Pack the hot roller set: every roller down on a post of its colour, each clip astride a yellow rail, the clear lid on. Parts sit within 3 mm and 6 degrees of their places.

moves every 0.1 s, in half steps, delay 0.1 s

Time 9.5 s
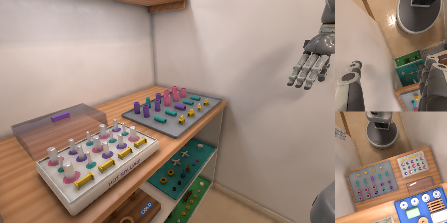C526 R651546416500600500411500454152t500408676i530590678m500590678r470590678e627451324

hold
Ri500503499r500503499
Ri500513494r500513494
Ri500520490r500520490
Ri500528483r500528483
Ri500522485r500522485
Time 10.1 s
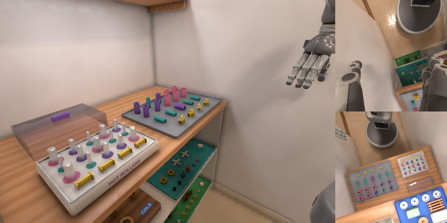C526 R651547416500600500411500454152t500408676i530602673m500590678r470602673e627451324

Ri500512491r500512491
Ri500506495r500506495
hold
hold
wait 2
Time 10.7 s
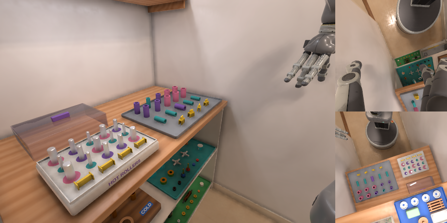C526 R651547416500600500411500454152t500407676i530623658m500590678r470623658e627451324

Re501492503
R500502500e502486504
Re504482505
Re503480507
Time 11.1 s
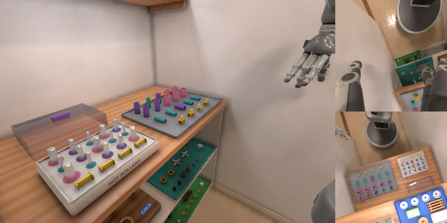C526 R651547416500600500411500454152t500407676i530623658m500590678r470623658e627449324

Re503478507
Re503474507
Re503472509
Re505470511
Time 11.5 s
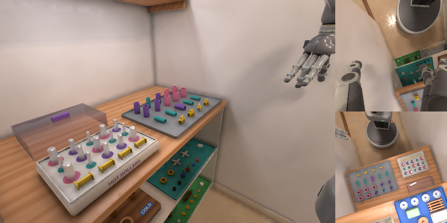C526 R651547416500600500411500454152t500407676i530623658m500590678r470623658e628444326

Re507468512
Re507466512
Re505466513
Re505466513
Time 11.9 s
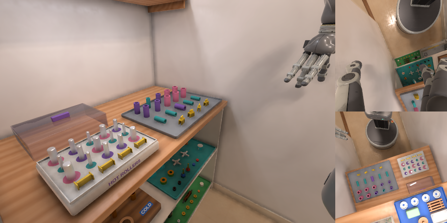C526 R651547416500600500411500454152t500407676i530623658m500590678r470623658e629437329

Re507466514
Re507466514
Re506468516
Re506468516
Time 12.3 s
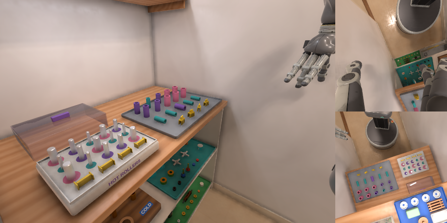C526 R651547416500600500411500454152t500407676i530623658m500590678r470623658e630430332

Re508468517
Re508468517
Re508468517
Re509470518
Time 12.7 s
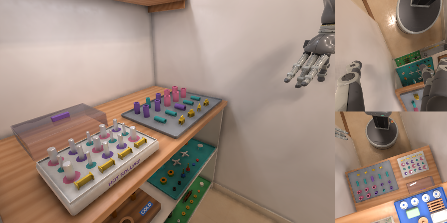C526 R651547416500600500411500454152t500407676i530623658m500590678r470623658e632423336

Re509470518
Re508470520
Re508470520
Re506476516
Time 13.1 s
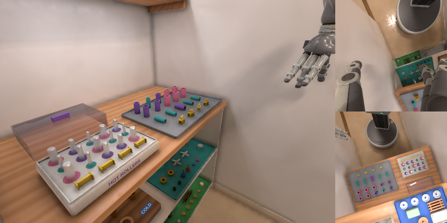C526 R651547416500600500411500454152t500407676i530623658m500590678r470623658e634416341

R500498500e504482512
Re503484509
hold
Re504492505
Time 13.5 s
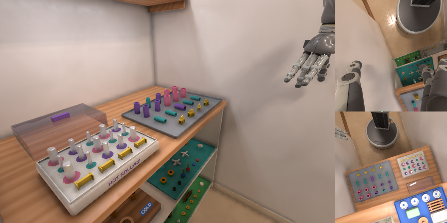C526 R651547416500600500411500454152t500407676i530623658m500590678r470623658e635412344

hold
hold
hold
hold
R492498502502498501500t500504500m500496500
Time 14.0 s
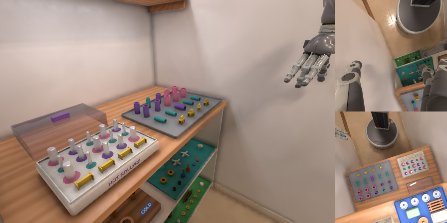C526 R651547416500600500411500454152t500407676i530623658m500590678r470623658e635411345

R479500505503496502500t500512500m500488500
R459504511508494503500
R440510517511490505500t500510499m500490499
R424514523512486508500t500508499m500490499
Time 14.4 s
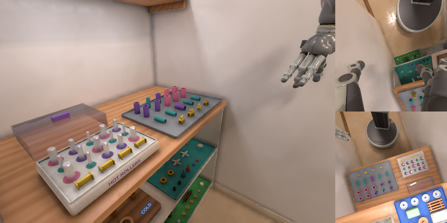C526 R646547417498600503413500451139t500417677i530623658m500579679r470623658e635411344

R410520526515484510500t500507500m500489500
R406526528517484511500t500507500m500488500
R404530527517484511500t500507500m500487500
R407536526515482513500t500507500m500488500
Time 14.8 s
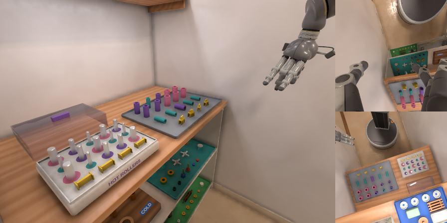C526 R627552423491599512419500442118t500426676i530623658m500567678r470623658e633412346

R409540527515482513500t500508500m500488500
R409544527515484513500t500508499m500488500
R410546526515484513500t500509500m500488500
R412550527513484513500t500509500m500488500
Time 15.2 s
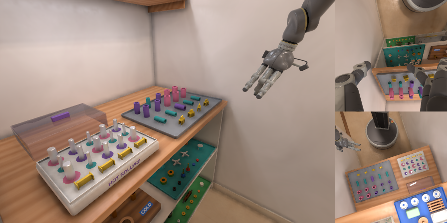C526 R607560429481596521427500432095t500434676i530623658m500552678r470623658e634417354

R414552526513484513500t500510500m500488500
R415554525513486513500t500510500m500488500
R418554524513486513500t500510500m500495500
R429550522511488512500t500511500m500495500
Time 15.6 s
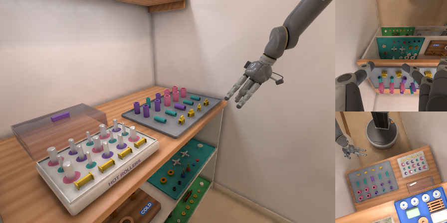C526 R589570434471592526434500424073t500443676i530623658m500539678r470623658e636428366

R446540519509490511500t500512500
R463528511506492509500t500512500
R479516505504496505500t500512500
R492508504t500502499i500501499m500494499r500501499
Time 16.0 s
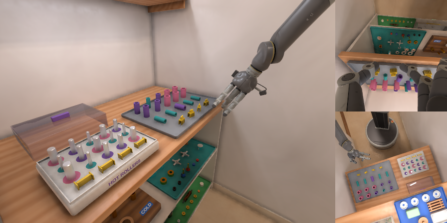C526 R574580438460587528442500419053t500457676i530623658m500533678r470623658e639440374

Rt500503500m500499500
Rt500504499m500496499
R501500498t500509499i500498501m500491498r500498501
Rt500501500i500502498m500501500r500502498
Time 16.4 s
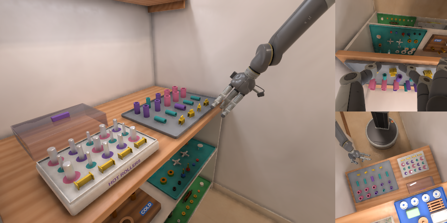C526 R573581439459587529442500419044t500462676i530623659m500530678r470623659e639442375

Rt500501500i500504496m500505501r500504496 B507500501
Ri500503497r500503497 B520500501
Ri500505496r500505496 B533500502
Ri500503497r500503497 B544500503
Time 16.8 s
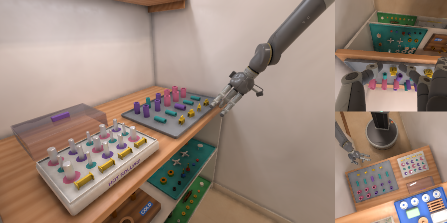C526 R571581441459586529442500418042t500466675i530620661m500531678r470620661e638442378

Ri500503497r500503497 B553500504
Ri500505496r500505496 B559500505
Ri500505496r500505496 B561500506
B559500505
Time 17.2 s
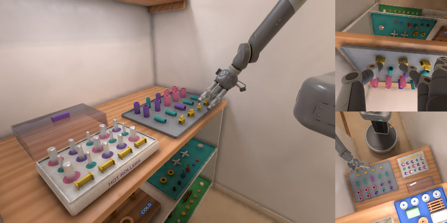C526 R559581461459587529443500418043t500466675i530620662m500532678r470620662e626442398

B553500504
B545500504
B535500503
B522500502
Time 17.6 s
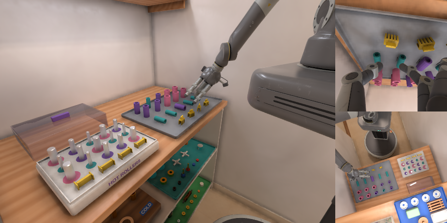C526 R546582481459587528444500417043t500466675i530624657m500532678r470624657e614442419

hold
hold
hold
hold
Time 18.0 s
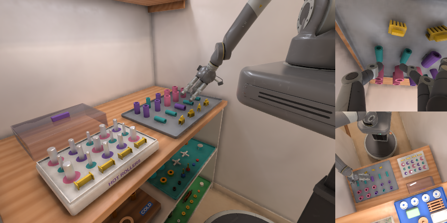C526 R542581486459587528445500417043t500466675i530625657m500532678r470625657e610441424

hold
hold
R502500501
R509504508
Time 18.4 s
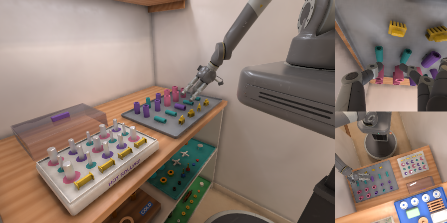C526 R543581486459587528444500417043t500466675i530625657m500532678r470625657e611442424

R520508516499500502500
R531512526496500502500
R536516529495498504500
R526516522
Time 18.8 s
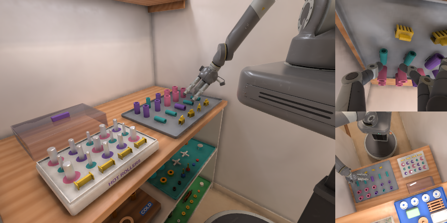C526 R547583489458587527444499417043t500466675i530625657m500532678r470625657e615445425

R515512513499500502500
R504504505
hold
hold
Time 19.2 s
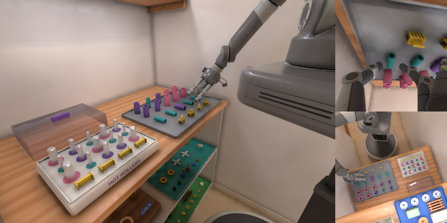C526 R550586492456586525445496417043t500466675i530625657m500532678r470625657e620450426

hold
R500514500t500503500m500496500
R498528499t500504500m500495500
R498532499
R501528498t500504500m500495500
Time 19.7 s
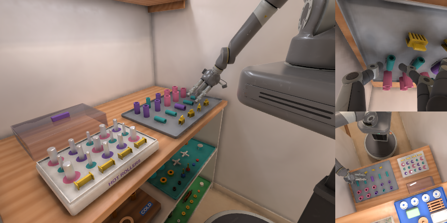C526 R550589492456586525445496417039t500468675i530625657m500530678r470625657e619452427

R501516498t500504500m500495500
Rt500504500m500495500
Rt500504500m500495500
Rt500504500m500495500
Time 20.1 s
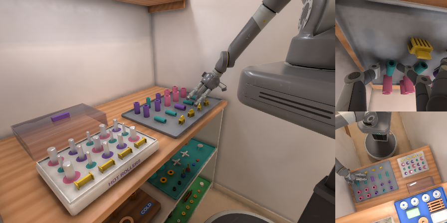C526 R550592492456586525445497417029t500472675i530625657m500524678r470625657e620455428

Rt500504500m500495500
Rt500504500m500495500
Rt500504500m500499500
Rt500502499i500499500m500495498r500499500
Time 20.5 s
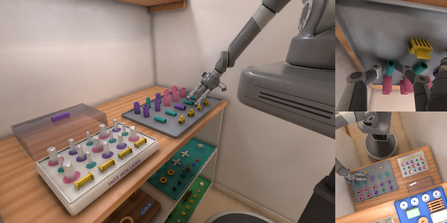C526 R550592492457586525445497417021t500475675i530625657m500520678r470625657e620455428

Rt500506498i500496503m500488495r500496503
R500488500t500511496i500493506m500480492r500493506
R498472499t500512496i500492506m500481492r500492506
R497446498t500513496i500492506m500482493r500492506
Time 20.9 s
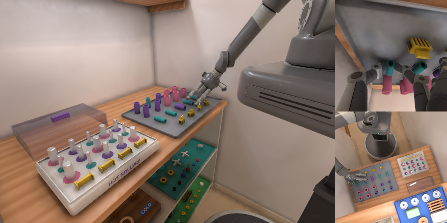C526 R550592492456586525445496417017t500476675i530621660m500517677r470621660e620454428

R495428494498502499500t500513495i500492506r500492506
R479430478495504494500i500492505r500492505
R459444465491508489500i500492505m500482493r500492505
R440464449487512484500i500492505r500492505
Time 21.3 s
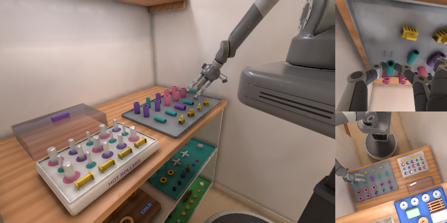C526 R549578490458588525443496418016t500477675i530611667m500517677r470611667e615442423

R431478438485514480500i500492505r500492505e365438474
R427482433483514479500i500492505r500492505e370452470
R425484429480516479500i500492504r500492504e379464468
R421486427479518478500e386474468
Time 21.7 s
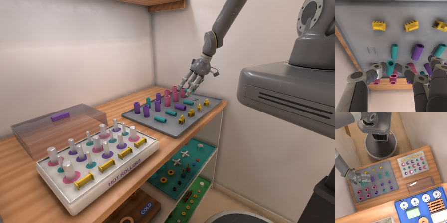C526 R535572477472594518435496424016t500477675i530601673m500517677r470601673e590428417

R418488425479516478500
R415486425479516478500
R416486424476518479500
R416486424475518480500
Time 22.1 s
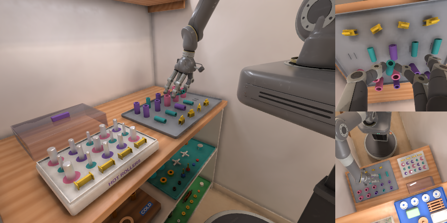C526 R518569461488599506425495434016t500477675i530596676m500517677r470596676e567424410

R418488425475516480500
R418488425475516483500
R418488425474516485500
R420488426474516485500
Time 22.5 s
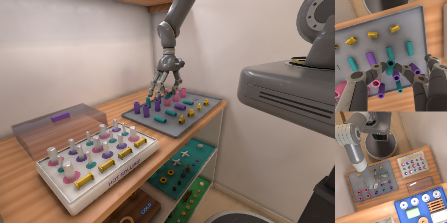C526 R503566446501600490418495443016t500477675i530596676m500517677r470596676e552427406

R420490426473516486500
R420490426472516488500
R421488427472518488500
R421488427471518490500
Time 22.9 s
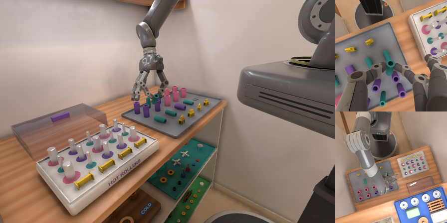C526 R483563426510594468410495457016t500477675i530596676m500517677r470596676e540436406

R423490425471516490500
R423490425471516493500
R423490425470516494500
R424488427470518494500
